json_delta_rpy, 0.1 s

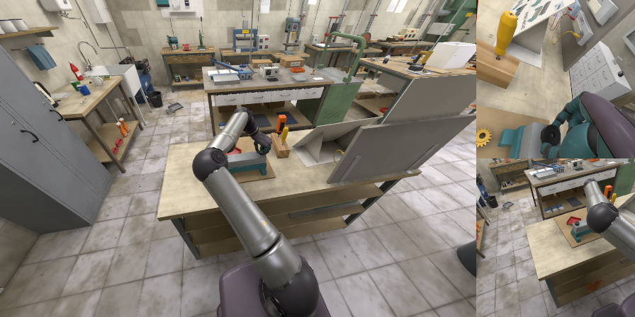R 620 -105 148, 0 1 -100, -37 -93 -1, 13, tips 18 26 124, 15 65 125, 6 44 64, -10 41 57, -22 41 52. Base. Camera 23 140 708, 71 -14 -69, -19 -98 0

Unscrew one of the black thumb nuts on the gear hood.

{"arm": {"position": {"x": 0.5, "y": 0.4, "z": 0.1}, "rotation": {"roll": 0.0, "pitch": 0.2, "yaw": 12.4}, "grip": 0.00}}
